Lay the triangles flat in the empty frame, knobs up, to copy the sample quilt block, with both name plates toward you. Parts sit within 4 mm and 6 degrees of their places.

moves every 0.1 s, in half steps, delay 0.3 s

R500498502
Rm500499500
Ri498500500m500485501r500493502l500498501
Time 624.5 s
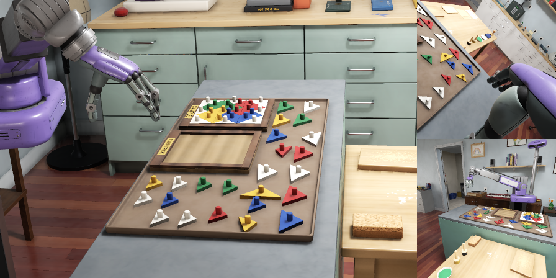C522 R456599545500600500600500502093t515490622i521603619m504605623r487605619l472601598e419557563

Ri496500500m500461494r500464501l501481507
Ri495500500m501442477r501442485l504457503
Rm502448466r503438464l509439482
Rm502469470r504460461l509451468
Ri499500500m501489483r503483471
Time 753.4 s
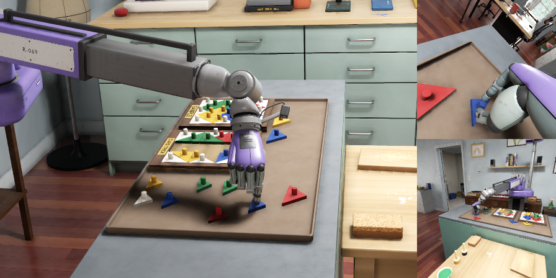C522 R516661578500600500497500400001t515533622i516561622m507536587r492531578l482532570e491608617

Rt500503500
R498500500t499504500i500498500
Rt500504500i501496499
R498500500t500504500i501495499
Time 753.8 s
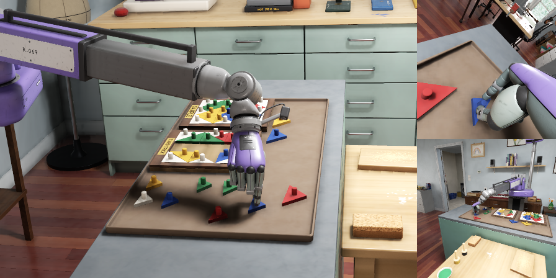C522 R516661578500600500497500400000t515537622i515565623m507536587r492531578l482532570e491608617

Rt500500499i500499500
Rt500505497i500496499m500499498r500499498l501500499
Rt501507497i501494499m500498496r500499496l502499496
R498496502m500498496
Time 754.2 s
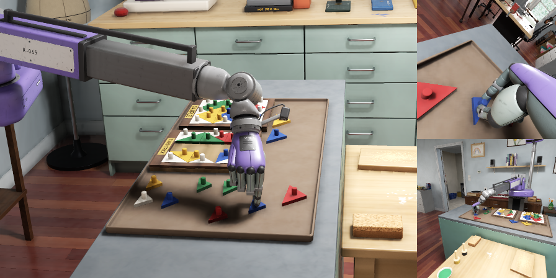C522 R516661578500600500497500400000t515538622i516563622m507537587r492531578l482532570e491608617

R498486502m500498496r500499496l502499496
R498474502500498500500m500498496r500499496l501499496
R497458506500494500500m500498496r500499496l501499496
R496448516500488498500m500498496r500499496l501500496
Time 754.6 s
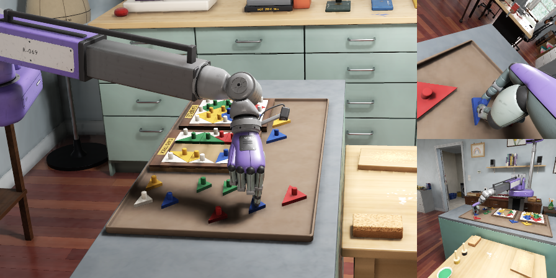C522 R516661578500600500497500400000t515539621i516562622m506535584r492530575l483531566e490607617

R492450541500474498500m500499496r500499496
R487460569500456500500i500494499m500499496r500499496l500500498
R482478601500434500500m500499496r500499496l500500498
R478492622500418500500t501507498m500499496
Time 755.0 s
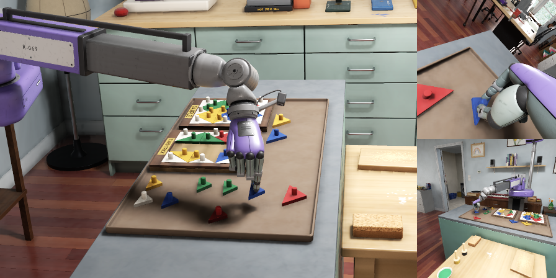C522 R515652582501600500507500400000t515539621i516562622m506534580r492529570l484531561e487600621

R477498634500408500500i501494499m500499496r500500497
R477498638502406498500
R477500636502406498500t501508497m501500497
R477500632502410498500
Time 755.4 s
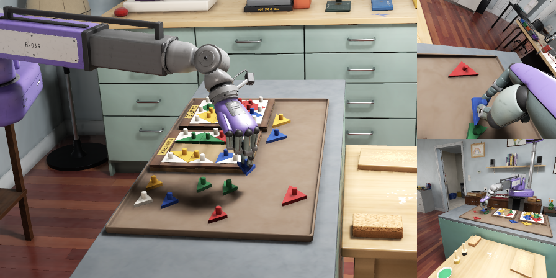C522 R511649606500600499559500420000t515539622i516562622m506533576r492528567l483531559e469597637

R480500619502420500500
R484498603502430500500
R489504575502448498500
R491510551504464498500
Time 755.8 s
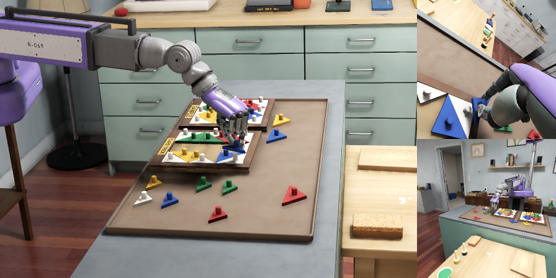C522 R506649634500600499596500471000t515539622i516562622m507533573r492528567l483531559e455597648

R495526528504480500500
R497538512502490500500
R498528504
hold
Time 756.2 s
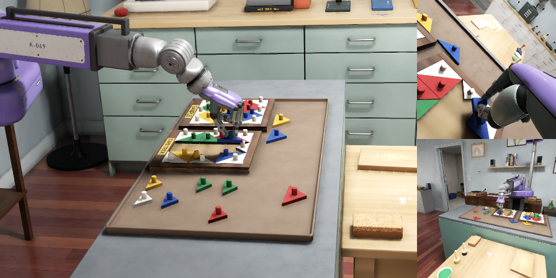C522 R504651646501600500600499499000t515539622i516562622m507533573r492528567l483531559e452599651

hold
hold
hold
R500500498
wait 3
